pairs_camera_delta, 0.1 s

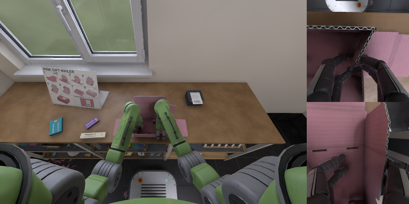R 49 213 814, 0 74 68, -1 68 -74, 60, tips 19 -37 145, 18 39 147, -18 39 146, -18 -33 145. L -116 177 842, 0 53 85, -100 -1 1, 0, tips 17 -2 143, 18 -16 145, -18 3 138, -18 18 146. Base. Head 0 54. Camera 1608, 0 -58 -81

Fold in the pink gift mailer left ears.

R: position x=+0 y=+8 z=+2 rotation rx=-2.3 ry=-0.3 rz=+0.2 grip=+3 thumb thumb_x=+0 thumb_y=-3 thumb_z=+1 index index_x=+0 index_y=+0 index_z=+0 ring ring_x=+0 ring_y=-7 ring_z=+1 | L: position x=+1 y=-1 z=+1 rotation rx=+0.0 ry=+0.0 rz=-0.2 thumb thumb_x=+1 thumb_y=-14 thumb_z=-9 index index_x=+0 index_y=+16 index_z=-7 middle middle_x=+0 middle_y=+6 middle_z=-3 ring ring_x=+0 ring_y=-6 ring_z=-2 | base forward=+0 left=+0 turn_left=+0.0
